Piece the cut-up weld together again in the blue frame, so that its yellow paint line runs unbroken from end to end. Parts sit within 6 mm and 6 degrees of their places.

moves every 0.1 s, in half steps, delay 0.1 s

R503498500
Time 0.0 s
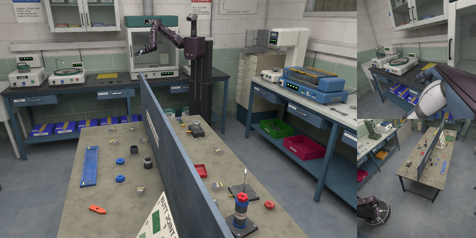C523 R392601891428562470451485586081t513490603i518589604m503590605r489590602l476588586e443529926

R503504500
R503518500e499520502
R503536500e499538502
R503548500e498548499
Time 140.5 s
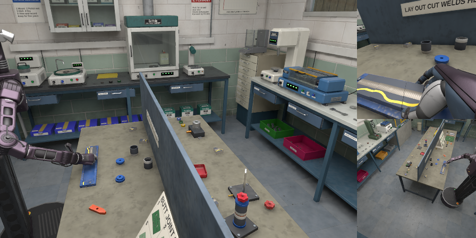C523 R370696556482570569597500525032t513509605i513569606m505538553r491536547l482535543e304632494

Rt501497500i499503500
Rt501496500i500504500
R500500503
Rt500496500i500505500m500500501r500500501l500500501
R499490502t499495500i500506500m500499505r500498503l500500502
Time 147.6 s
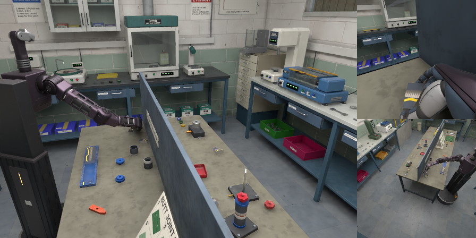C523 R413698663439571535549500587039t513504605i513574606m505536562r492534555l482532550e385639586

Ri500497500
hold
Rt500509500i500492500m500500498r500501499l501500499
Rt500516499i501484499r500500497l501500498
Rt501519498i502481498m500500497
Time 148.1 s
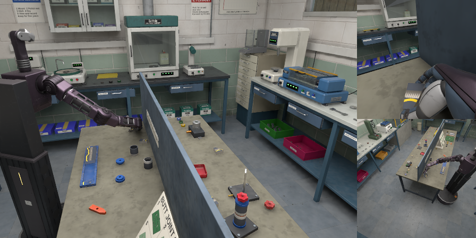C523 R413698663439571535549500587034t513507605i513571606m505537562r491534555l482533550e385639586

Rt501519497i502481497m500500497r500500498l500500498
Rt501519497i502481497r500500498l500500498
Rm500500497r500500498
Ri501481497r500500498l501500498
hold
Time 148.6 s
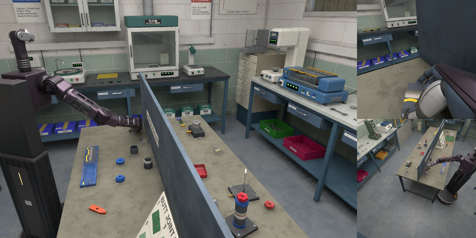C523 R413698663439571535549500587032t513508604i513569606m505537557r492533551l482533546e385639586

R496496499m500500497r500500498l500501498
R481486496
R466472492
R469458491m500501498r500501498l500501498
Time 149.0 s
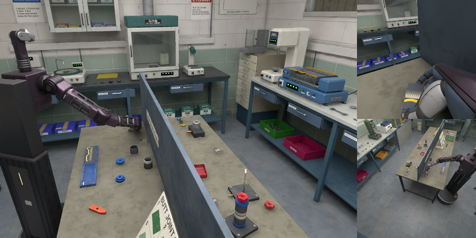C523 R410696662439571535549500587033t513508604i512569606m505537554r492533549l482534544e386638581

R484446498e521462466
R497432508e527450478
R498424516
R497428523t502520498r500501500
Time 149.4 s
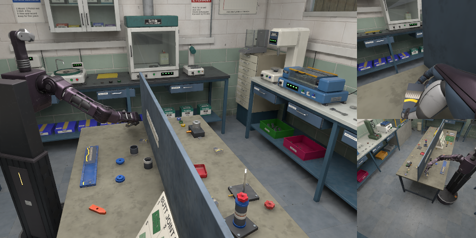C523 R408684663439571535549500587033t513508604i512569606m505538553r492534548l482535543e391629575

R497442530498500499500
R497468530
R498490526
R498502516r499501499
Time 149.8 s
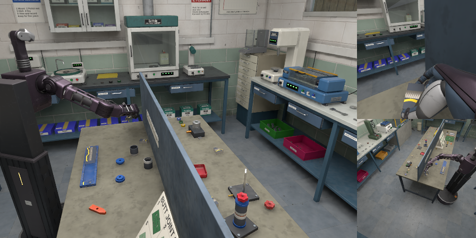C523 R408676669439571534549500587033t513508605i512569606m505538553r492535548l482535543e393625578

hold
hold
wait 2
B500501498
B499503491
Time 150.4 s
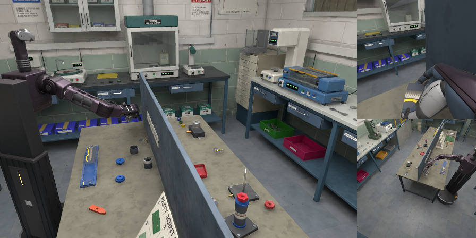C523 R408677670439571534549500587033t513508605i512569606m505538553r491536547l482535543e393626578

B497507482
B496511472
B495514463
B495517454
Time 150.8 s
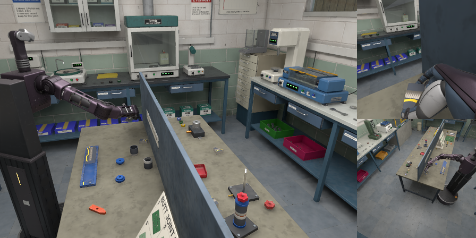C523 R409677661441571538555500584033t513508605i512569606m505538553r491536547l482535543e388626569

B494521446
B493524439
B492526433
B491528427
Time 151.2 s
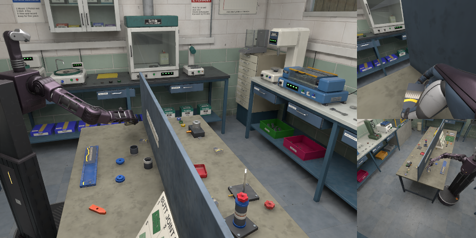C523 R411677639448571547568500573033t513508605i512569606m505538553r491536547l482535543e373626551

B491529424
B491530421
B492531420
B492532418
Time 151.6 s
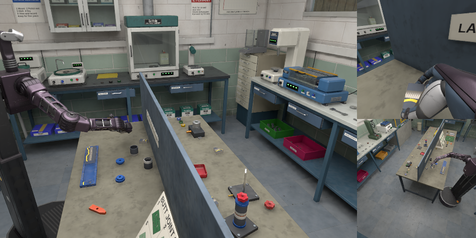C523 R407677607461571558583500556033t513508605i512569606m505538553r491536547l482535543e350626530

B491531419
B491530421
B491530422
B492528427
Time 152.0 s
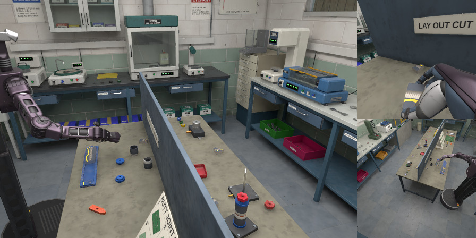C523 R395677577476571566594500534033t513508605i512569606m505538553r491536547l482535543e321626516

B492525433
B493523439
B494521446
B494518452
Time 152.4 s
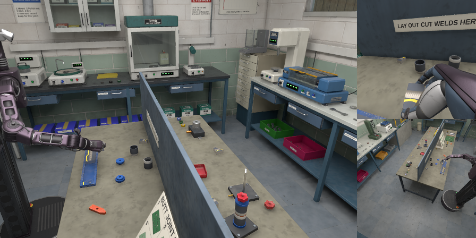C523 R381677555489571569599500515033t513508605i512569606m505538553r491536547l482535543e298626509

B495514462
B496511471
B498508480
B499504490
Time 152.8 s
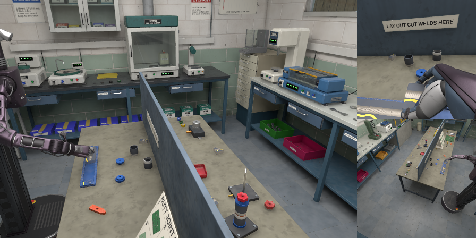C523 R371677544497571570600500504033t513508605i512569606m505538553r491536547l482535543e285626508

hold
hold
hold
hold
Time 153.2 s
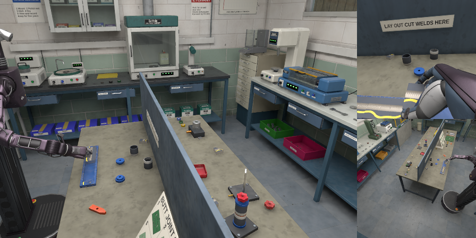C523 R370677543498571570600500503033t513508605i512569606m505538553r491536547l482535543e285626508

R499498504
R502502514499496502500
R506510522496492505500
R509532524496492505500
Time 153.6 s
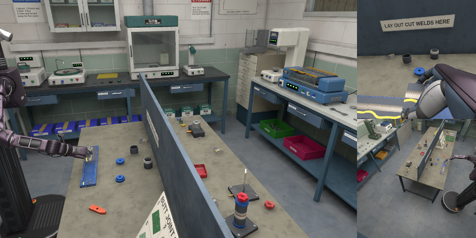C523 R370677544496572570600501505033t513508605i512569606m505538553r491536547l482535543e287627509

R509554522496494505500
R505560516498496503500
R501550508499498502500
R498536503
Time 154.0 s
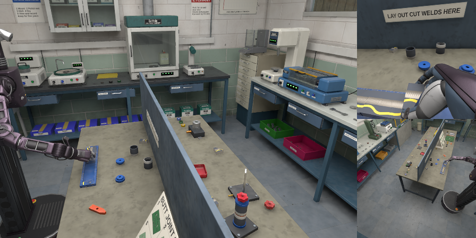C523 R372688548491573568600504509033t513508605i512569606m505538553r491536547l482535543e291634516

R497524500t500520497
R499514502
R499508502
hold
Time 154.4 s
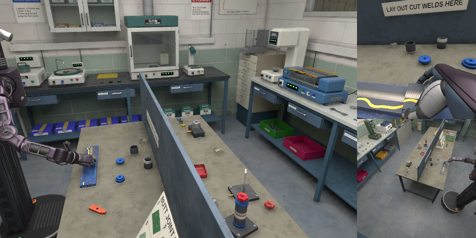C523 R372693548491573568599504509033t512508605i512569606m505538553r491536547l482535543e291637519

hold
hold
hold
Rt503520498
R499500502500502503500
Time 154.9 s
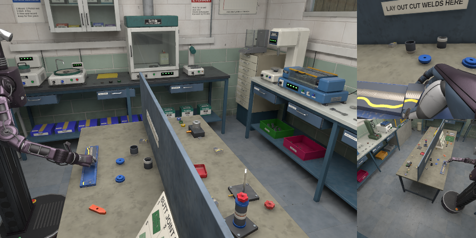C523 R372693548491573568599504509033t512508605i512569606m505538553r491536547l482535543e291637519

R499504504
R499506504
R498508503
R500504503
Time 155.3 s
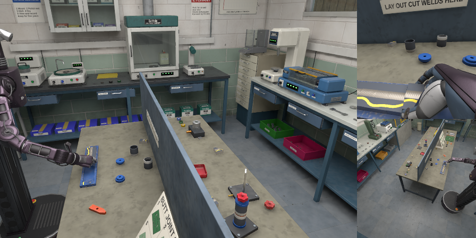C523 R372695548490572568600506508033t513508605i512569606m505538553r491536547l482535543e292637520

R501500506501500498500
R499500504503500492500
R498502503504502488500
R498502503503502490500
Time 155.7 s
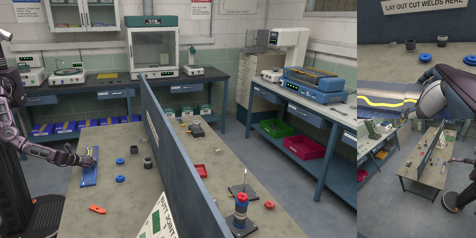C523 R372696549493572570600501508033t513507605i512569605m505538553r491536547l482535543e291639521

R498502503500500493500
R498502503
R498504503
hold
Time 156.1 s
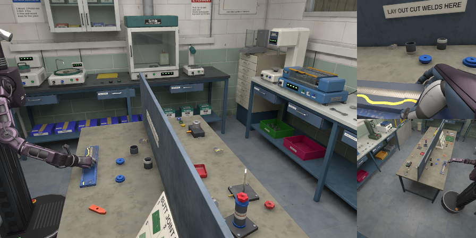C523 R372696549495572570600498508033t514507605i512569605m505538553r491536547l482535543e290640521

Rt499520497i502483497
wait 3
R499504504501498496500
R501506506500496493500
hold
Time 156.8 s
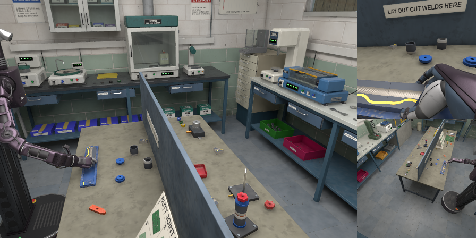C523 R372696549496571570600497509034t515507605i513568605m505538553r491536547l482535543e290641522

R499508504
R499508504498500499500t497520498i502483498
hold
Rt495520498
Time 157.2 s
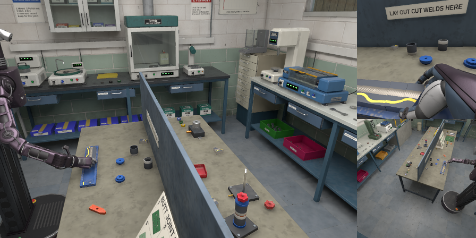C523 R372696549496571570599496510034t516507605i513568605m505538553r491536547l482535543e291641522

hold
Rt494520498
R500500503500500500500
hold
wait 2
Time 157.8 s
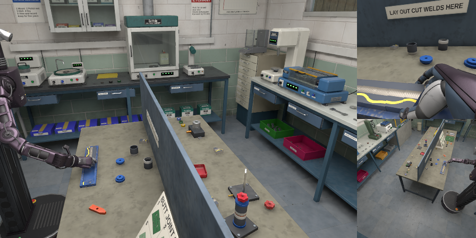C523 R372696549495571570599497510034t515507605i513568605m505538553r491536547l482535543e291641522

R499498502500500500500
hold
hold
hold
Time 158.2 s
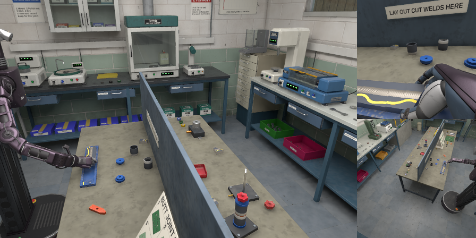C523 R372696549495571570599497510034t513507605i513568605m505538553r491536547l482535543e291640522

hold
R499498502500500500500
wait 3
Rt498512499i501490499
Rt500502500i500498500
Rt500498500i500502500
Rt500496500i500504500
